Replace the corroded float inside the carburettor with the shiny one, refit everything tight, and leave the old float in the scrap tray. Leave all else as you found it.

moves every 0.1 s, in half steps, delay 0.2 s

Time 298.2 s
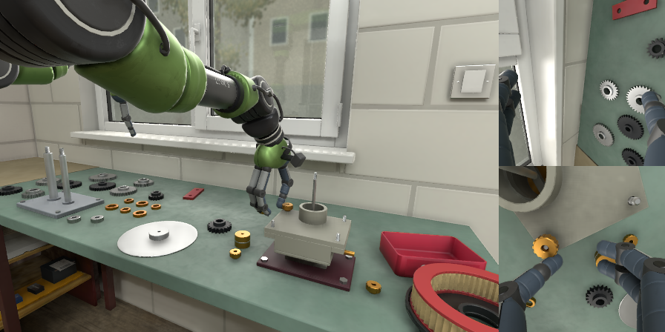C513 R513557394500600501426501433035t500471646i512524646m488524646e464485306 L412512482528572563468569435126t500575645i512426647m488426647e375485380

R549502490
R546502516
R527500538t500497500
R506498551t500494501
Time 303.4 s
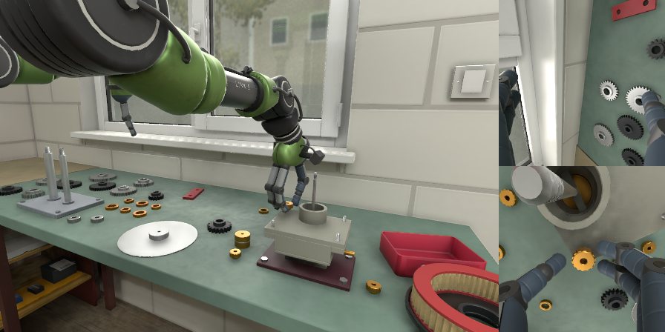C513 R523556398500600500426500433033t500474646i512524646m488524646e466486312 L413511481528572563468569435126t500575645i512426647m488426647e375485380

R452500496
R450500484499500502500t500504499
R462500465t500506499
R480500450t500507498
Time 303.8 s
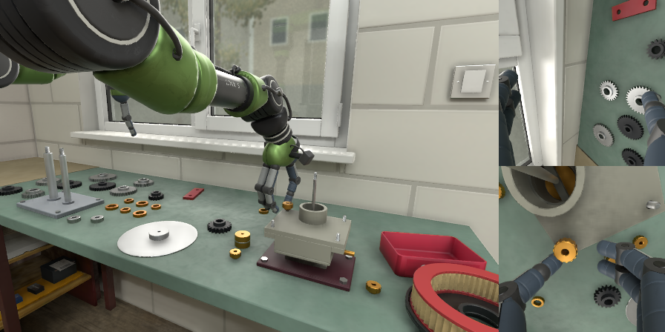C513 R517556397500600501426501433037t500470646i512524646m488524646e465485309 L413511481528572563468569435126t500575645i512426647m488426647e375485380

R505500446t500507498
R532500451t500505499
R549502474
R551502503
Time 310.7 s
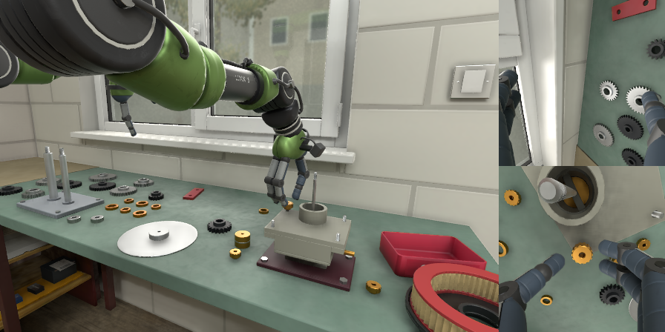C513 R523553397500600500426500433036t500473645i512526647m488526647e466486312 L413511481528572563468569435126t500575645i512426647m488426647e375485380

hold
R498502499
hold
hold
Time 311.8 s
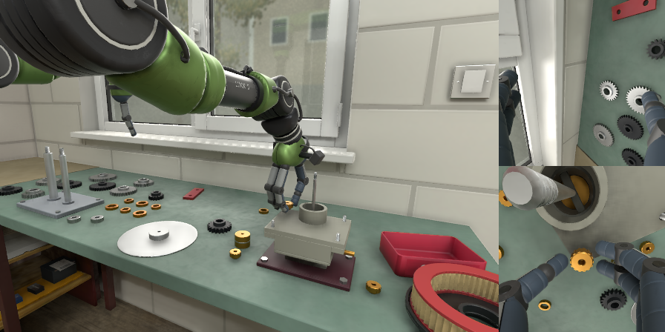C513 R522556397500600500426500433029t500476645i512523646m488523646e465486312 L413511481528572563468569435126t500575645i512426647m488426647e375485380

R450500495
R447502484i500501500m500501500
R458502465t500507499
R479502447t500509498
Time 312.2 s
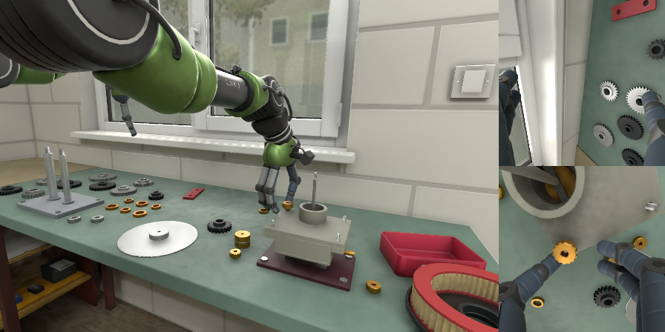C513 R517556397500600501426501433038t500469647i512524647m488524647e465485309 L413511481528572563468569435126t500575645i512426647m488426647e376485380

R506500444t500508498
R531500456
R546500479t500501500
R549500506t500498501
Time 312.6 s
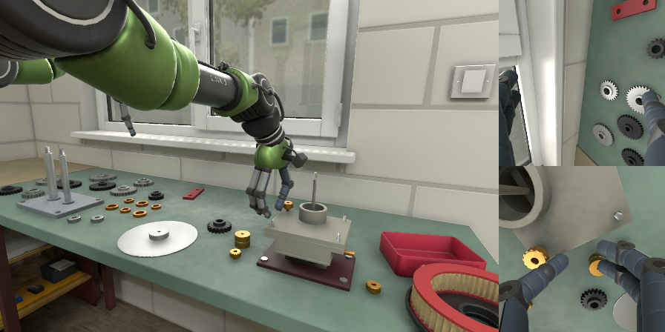C513 R513556389500600500426500432030t500477645i512524647m488524647e462484303 L413511481528572563468569435126t500575645i512426647m488426647e375485380

R536498529t500497501
R515498543t500496501
R490498547t500496501
R463498541t500497500
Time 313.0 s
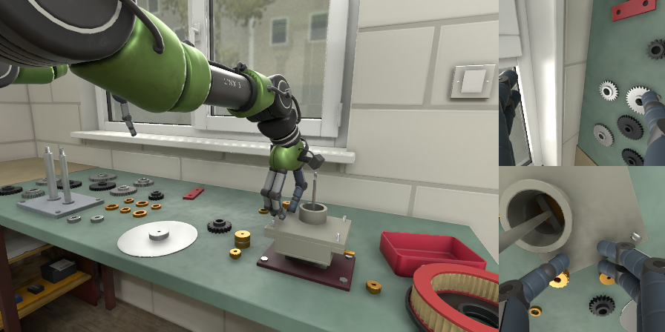C513 R521556390500600500426500433030t500478645i512524647m488524647e462484306 L413511481528572563468569435126t500575645i512426647m488426647e376485380

R447498521
R443500491t500505499
R457500467t500507499
R479500447t500507499
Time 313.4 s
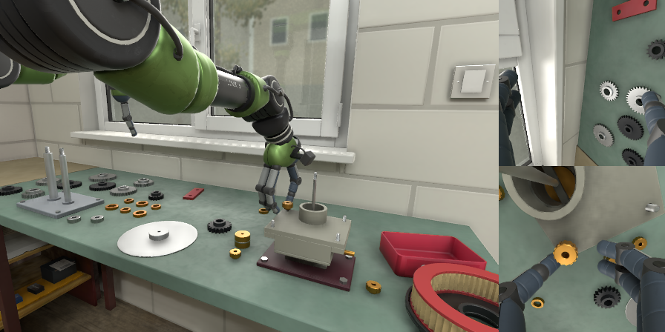C513 R517556397500600500426500433038t500469646i512524647m488524647e465485309 L413512482528572563468569435126t500575645i512426647m488426647e376485380

R507500447t500505499
R531500456t500503499
R544500479
R547500506t500499500
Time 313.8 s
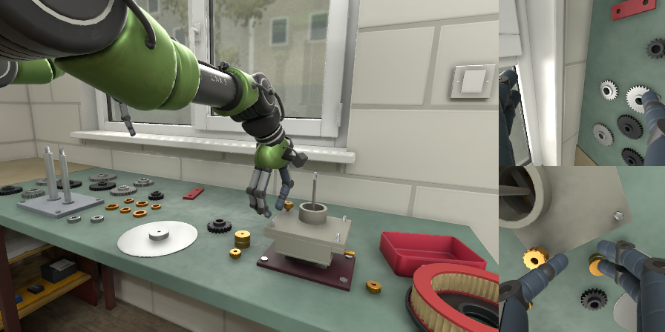C513 R514556389500600500426500433030t500477645i512524647m488524647e462484303 L413511481528572563468569435126t500575645i512426647m488426647e375485380

R535498528t500498501
R515498543t500496501
R503496548t500496501
R505498544
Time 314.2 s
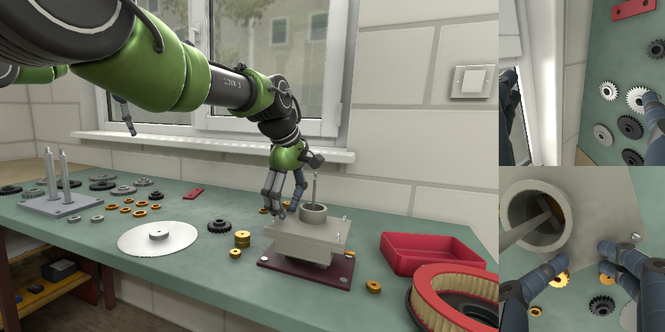C513 R521556390500600500426500433030t500477645i512524647m488524647e462484306 L413512481528572563468569435126t500575645i512426647m488426647e376485380

R508498532
Rt500502500
hold
Rt500501500
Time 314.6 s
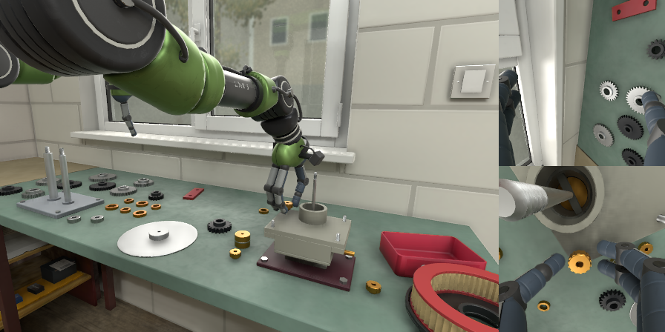C513 R523556397500600500426500433034t500473646i512524647m488524647e465486312 L413511481528572563468569435126t500575645i512426647m488426647e376485380

hold
hold
R499500497500538500500t500505500i500495500m500496500
R500502500500572500500t500506500m500495500
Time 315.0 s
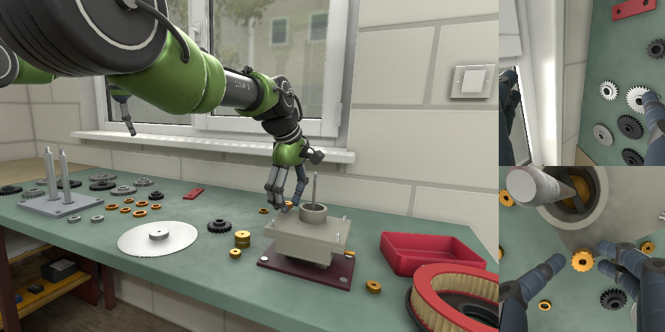C513 R523556397500600500426500433033t500474646i512524647m488524647e466486312 L413511481528572563468569435126t500575645i512426647m488426647e375485380

R502500501501570498500i500495500
Rt500506500i500494500m500495500
Rt500506500i500495500m500495500
Rt500506500i500495500m500495500
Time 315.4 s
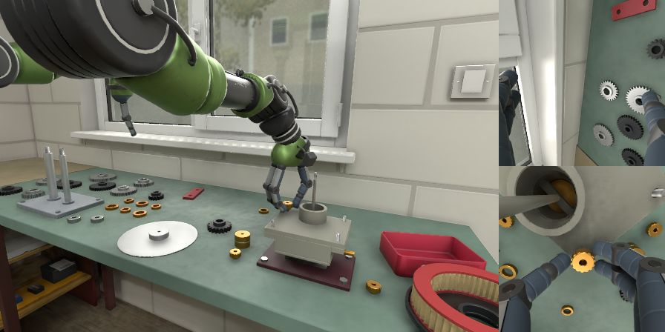C513 R523556398500600500408500460022t500480646i512519647m488519647e468486314 L413512481528572563468569435126t500575645i512426647m488426647e376485380

R499498497500502500500t500501500i500499500m500495500
Rt500505498i500496499m500497499
Rt500509496i500493497m500495497
R498500499500496500500t500511495i500492497m500494497
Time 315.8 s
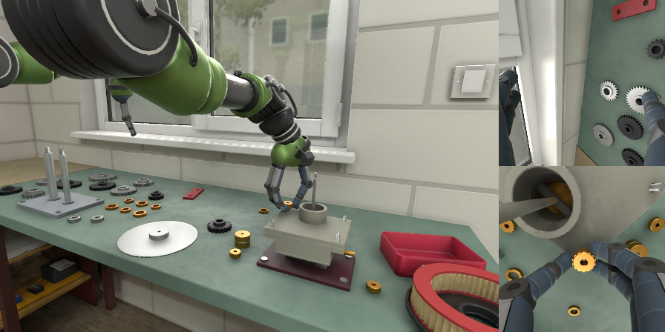C513 R523556397500600501407500462018t500482646i512517647m488517647e468486315 L413511481528572563468569435126t500575645i512426647m488426647e375485380

R498498499500480500500t500508497i500494498m500495498
R498496499500464500500i500494498m500494498
R499496497500456500500
R499494497500460500500
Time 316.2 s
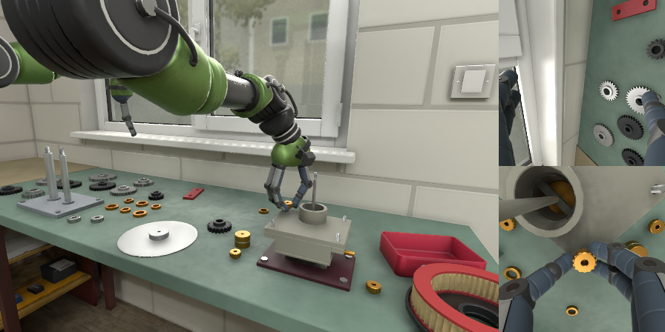C513 R523556398500600500411500454015t500484645i512516647m488517646e467486314 L413511481528572563468569435126t500575645i512426647m488426647e376485380

R499492497500468500500t500508497
R498492499500474500500
R498490499500480500500i500493497
R498488499500482500500m500493498
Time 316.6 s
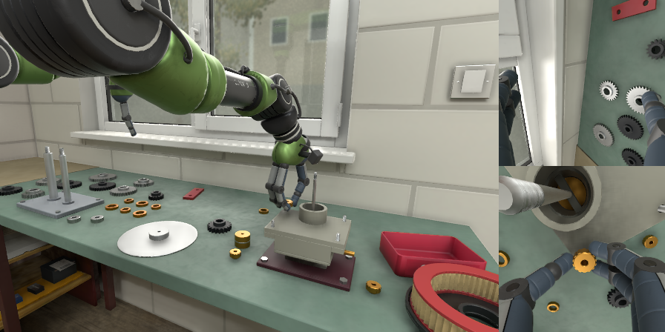C513 R523555398500600500421500438015t500484645i512516647m488517646e466486313 L413511481528572563468569435126t500575645i512426647m488426647e375485380

R498486499500484500500
R499486497500484500500t500509497
R499486497500486500500
R499486497500486500500
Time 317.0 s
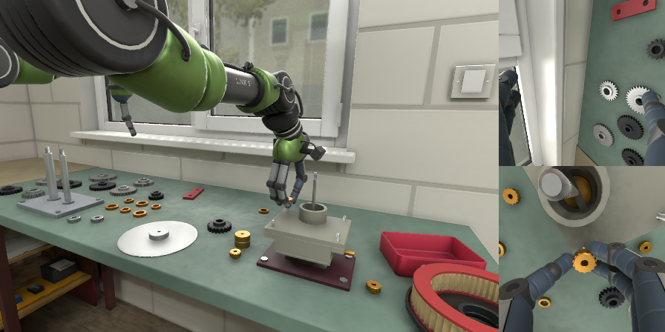C513 R523553398500600500429500430015t500484645i512516646m488517646e466486312 L413511481528572563468569435126t500575645i512426647m488426647e375485380

hold
Ri500492497m500492497
hold
Rt500510496
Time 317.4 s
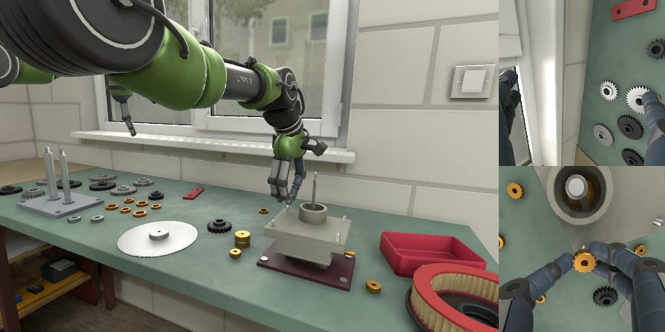C513 R523552398500600500433500425015t500484645i512516646m488517646e465486312 L413511481528572563468569435126t500575645i512426647m488426647e375485380

hold
hold
R498484499
R496472498
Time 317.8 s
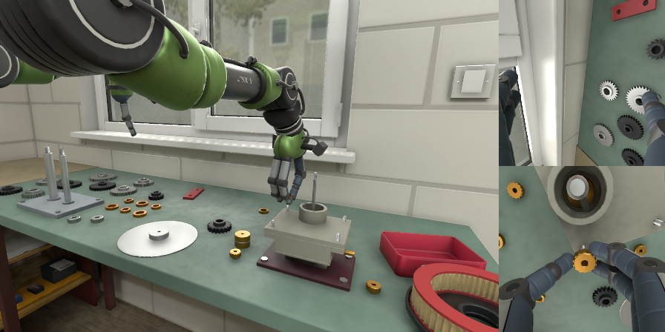C513 R523552398500600500433500425015t500484645i512516646m488517646e465486312 L413511481528572563468569435126t500575645i512426647m488426647e375485380

R489468499
R476476498500498500500
R450502500500496500500
R425530500500494500500
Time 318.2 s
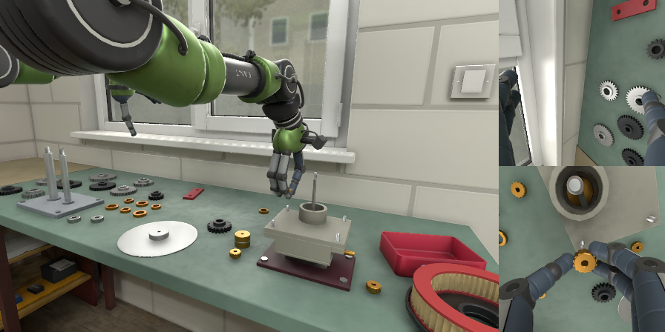C513 R522548398500600500433500425015t500484645i512516646m488517646e465485311 L413511481528572563468569435126t500575645i512426647m488426647e375485380

R400556499502492501500
R386570499502492501500
R380574498502490501500
R380576498500490500500
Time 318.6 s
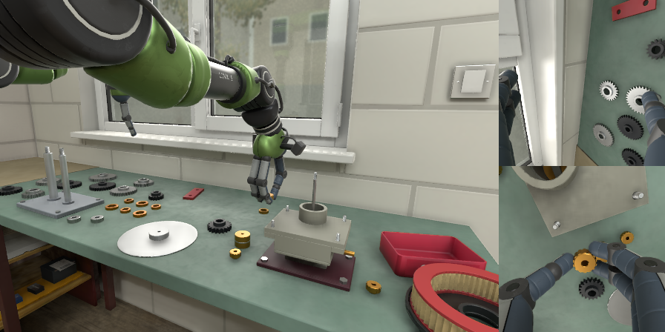C513 R510553398500600500436500423015t500484645i512516646m488517646e464485307 L413511481528572563468569435126t500575645i512426647m488426647e375485380

R386576499500492500500
R400576499502492501500
R430574498
R462566499
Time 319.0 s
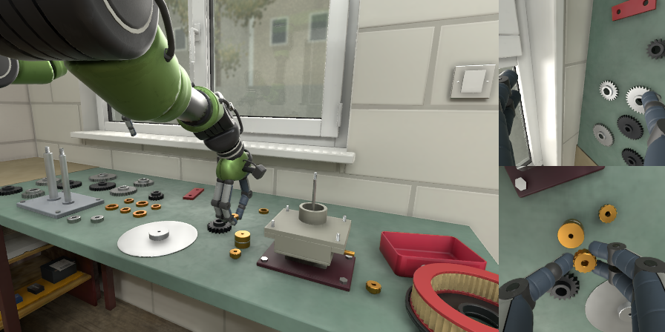C513 R488568398501600500440500420015t500484645i512516646m488517646e469484302 L413511481528572563468569435126t500575645i512426647m488426647e376485380

R485554498
R494540499
R497524496
hold
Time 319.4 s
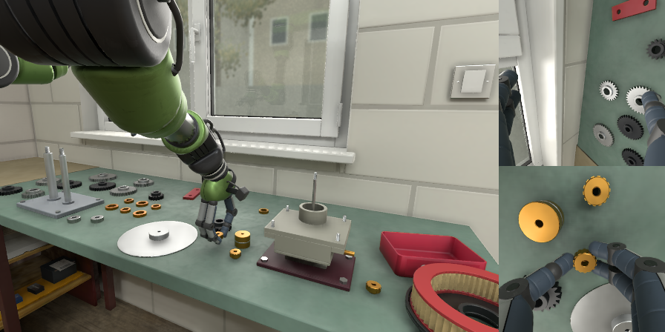C513 R483578398500600500441500419015t500484645i512516646m488517646e471485305 L413511481528572563468569435126t500575645i512426647m488426647e376485380

hold
hold
R500500500t500507498i500494498m500493498
R500502500t500502499i500498499m500498499
Rt500499500i500501500m500501500
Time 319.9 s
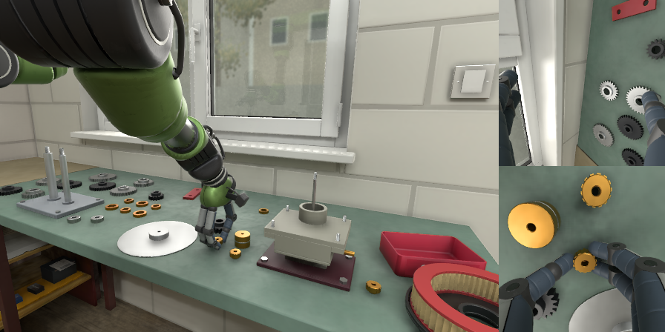C513 R483579397500600500442500419015t500484645i512516646m488517646e471485306 L413511481528572563468569435126t500575645i512426647m488426647e376485380

R501500498t500498500i500502500m500502500
Rt500497500i500503500m500503500
R499496497t500496500i500505500m500505500
R499484497t500486500i500514500m500514500
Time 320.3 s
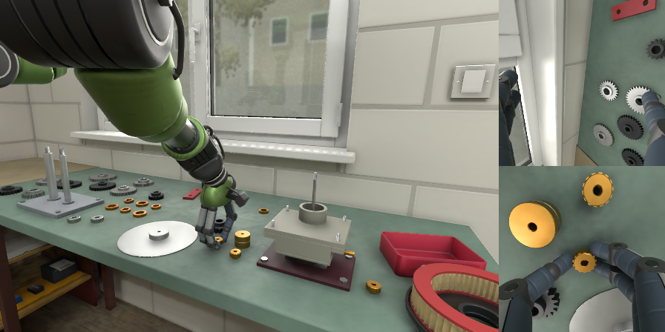C513 R483579398500600500442500419019t500482645i512518646m488519646e471485306 L413511481528572563468569435126t500575645i512426647m488426647e376485380

R498466499t500478500i500521500m500521500
R499434497t500476500i500523500m500522500
R501404498t500484500i500516500m500515500
R503380499500502500500
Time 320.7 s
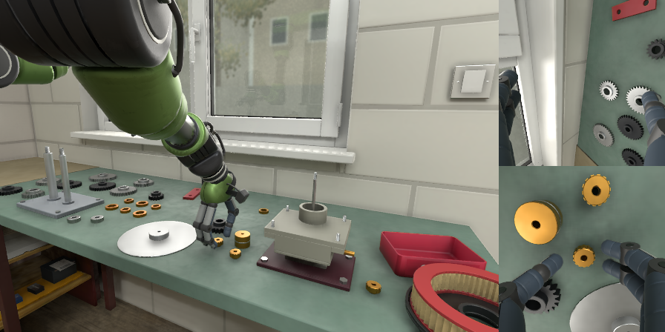C513 R483575398500600501441500419056t500463645i512536647m488537647e471485304 L413511481528572563468569435126t500575645i512426647m488426647e376485380

R511370504500508500500
R532380513498522499500
R555400524498538499500
R585430536499558502500
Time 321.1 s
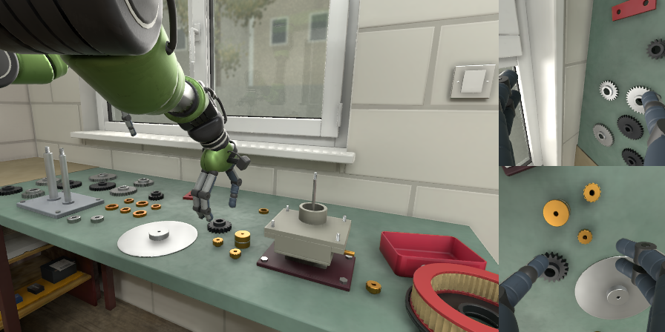C513 R485555398500600501438501422072t500455645i512544646m488544647e470484299 L413511481528572563468569435126t500575645i512426647m488426647e376485380

R609458542500574500500
R622478535500584500500
R627490518498590499500
R623496488498594499500
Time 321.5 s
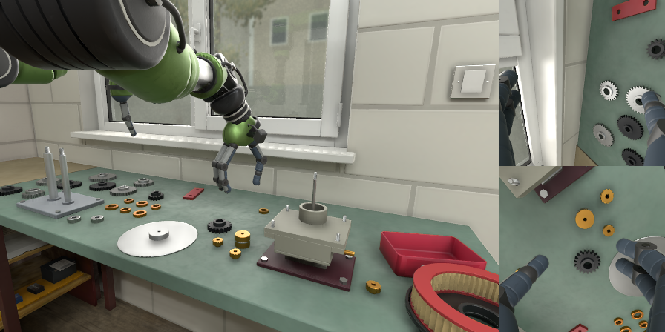C513 R498546404499600500417500444072t500455645i512544646m488544647e469485307 L413511481528572563468569435126t500575645i512426647m488426647e376485380

R617498457499594497500
R607500427499592497500
R597502407499588497500
R581504408499578497500
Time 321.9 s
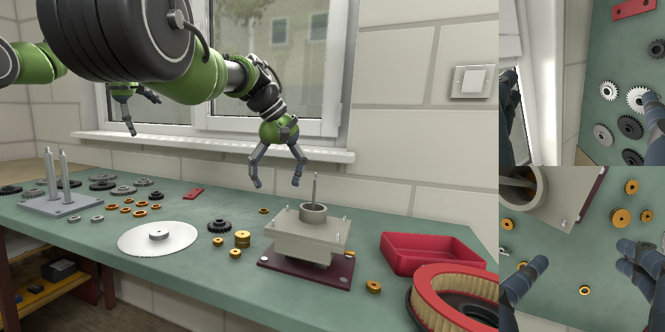C513 R519545402499600500400499494072t500455645i512544646m488544647e471486320 L413512482528572563468569435126t500575645i512426647m488426647e375485380

R565508419498564499500
R543518444498544499500
R524524465498526499500
R509522484
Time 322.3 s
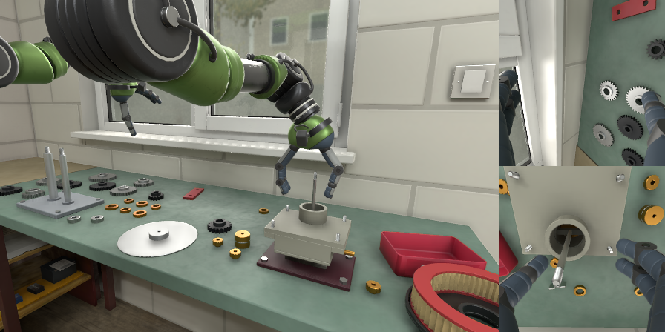C513 R533546388499600500408499539072t500455645i512544646m488544647e471486321 L413511481528572563468569435126t500575645i512426647m488426647e375485380

R502512492
hold
hold
hold
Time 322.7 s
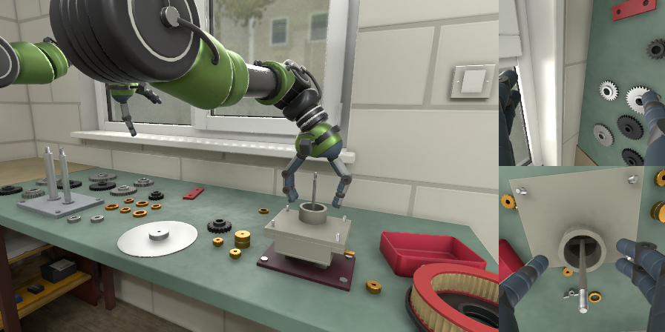C513 R534549386500600500410500543072t500455645i512544646m488544647e471486321 L413511481528572563468569435126t500575645i512426647m488426647e375485380

hold
R500514500t500505500i500495500m500495500
R500530500
R500534500t500505500i500495500m500495500
R499530497t500505500i500495500m500495500
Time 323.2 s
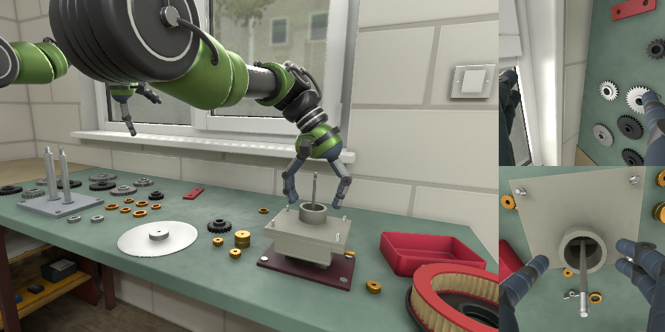C513 R534550386500600500410500543069t500457645i512542646m488542647e471486321 L413511481528572563468569435126t500575645i512426647m488426647e375485380

R499518497t500505500i500495500m500495500
Rt500505500i500495500m500495500
Rt500505500i500495500m500495500
Rt500505500i500495500m500495500
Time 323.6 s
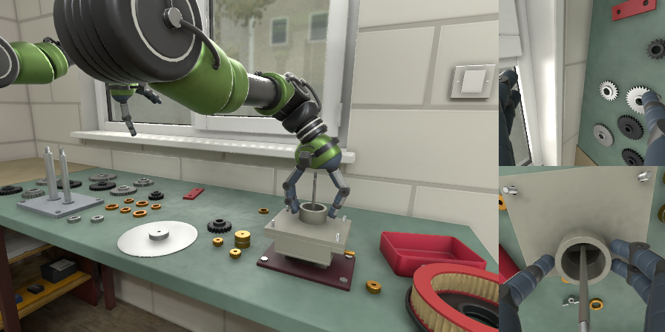C513 R534555386500600500410500543057t500463645i512537647m488537647e472486322 L413511481528572563468569435126t500575645i512426647m488426647e375485380

Rt500501500i500499500m500499500
Rt500512497i500491498m500491498
Rt500525493i500481496m500481496
Rt500534488i500474493m500474493
Rt500532488i500474493m500474493
R498496499t500533487i500473492m500472492
R498488499t500532488
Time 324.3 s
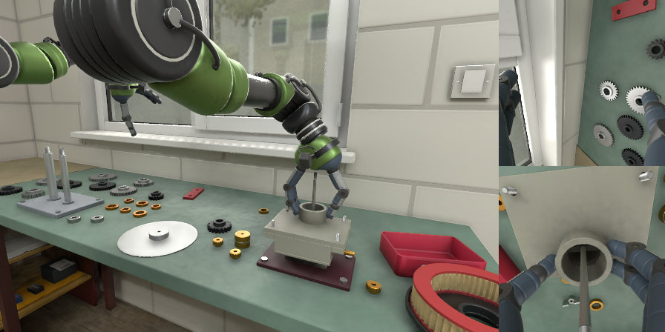C513 R534555386500600500410500543049t500468645i512534646m488534646e472486322 L413511481528572563468569435126t500575645i512426647m488426647e375485380

R498476499
R498454499
R500434500
R500404500
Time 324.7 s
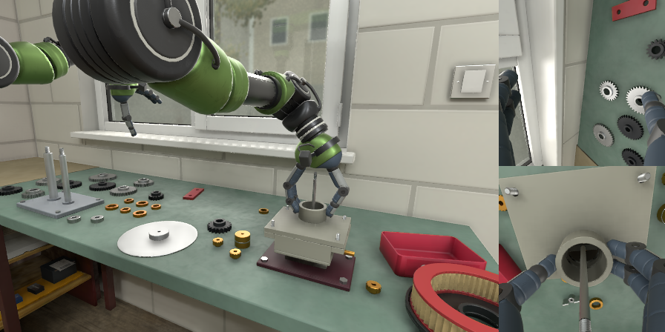C513 R534554386500600500410500543049t500468645i512534646m488534646e472486322 L413511481528572563468569435126t500575645i512426647m488426647e375485380

R500380500
R498360499
R497358501
R494376511500498500500
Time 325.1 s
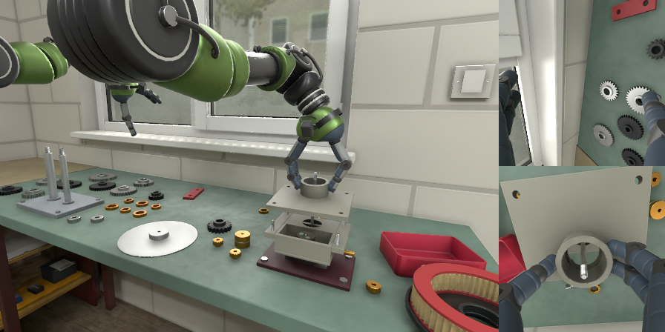C513 R534538386500600500410500543048t500468645i512534646m488534646e471486321 L413511481528572563468569435126t500575645i512426647m488426647e375485380

R490404526499494502500
R482440557496488503500
R475470587495480504500
R468490612494474503500
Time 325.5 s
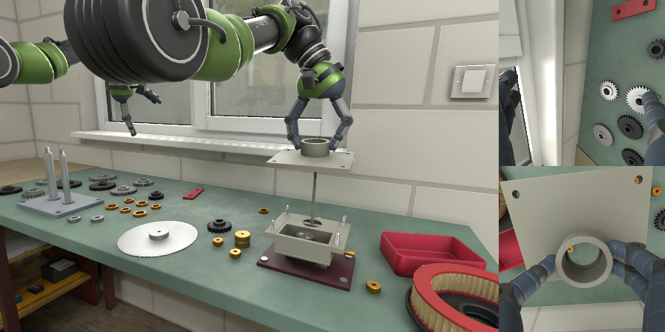C513 R533518390500600500409500541048t500468645i512534646m488534646e474486326 L413511481528572563468569435126t500575645i512426647m488426647e375485380

R463502628494472503500
R460514634494470503500
R460530631495470504500
R464556615495474504500
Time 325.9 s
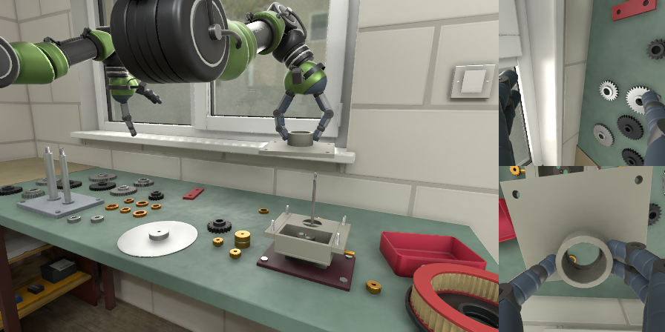C513 R529518407499600496404500528048t500468645i512534646m488534646e478485335 L413511481528572563468569435126t500575645i512426647m488426647e376485380

R469580597496478503500
R477606570496484503500
R486624547499488502500
R492634523
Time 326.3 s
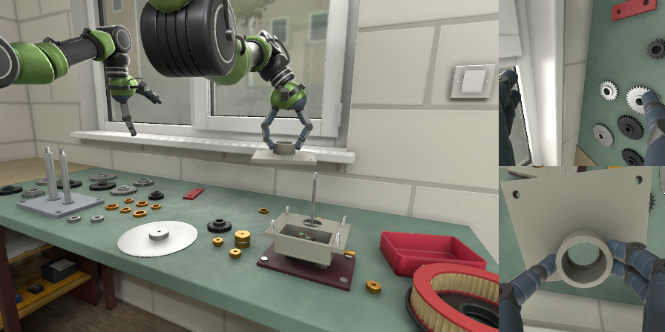C513 R523528426498600493401499514048t500468645i512534646m488534646e480482349 L413511481528572563468569435126t500575645i512426647m488426647e375485380

R496640507
R498640499
R499636497
R499616497
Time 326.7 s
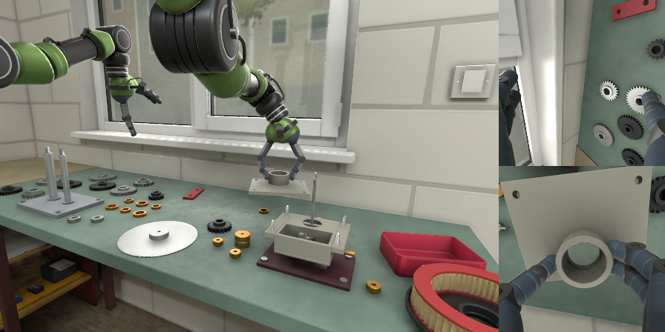C513 R521554431497600492401498510048t500468645i512534646m488534646e481479356 L413511481528572563468569435126t500575645i512426647m488426647e375485380

R499592497
R500564496
R500544496
R500522496
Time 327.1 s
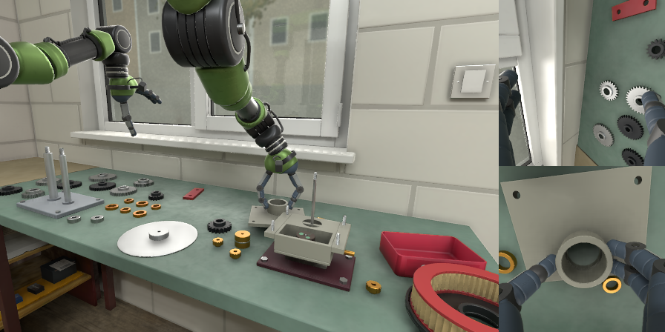C513 R521572431497600492401498510048t500468645i512534646m488534646e484475363 L413512481528572563468569435126t500575645i512426647m488426647e375485380

hold
hold
hold
hold
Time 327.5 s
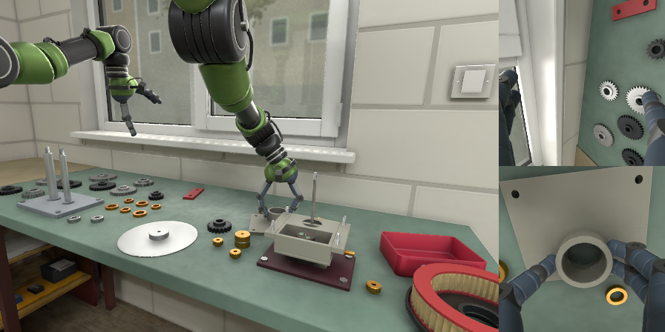C513 R522575431497600493401498510048t500468645i512534646m488534646e484474365 L413511481528572563468569435126t500575645i512426647m488426647e375485380

R499500497t500517496i500486497m500485497
Rt500499500i500499500m500499500
Rt500498500i500501500m500501500
Rt500498500i500503500m500503500
R499498497t500498500i500503500m500503500
R499496497
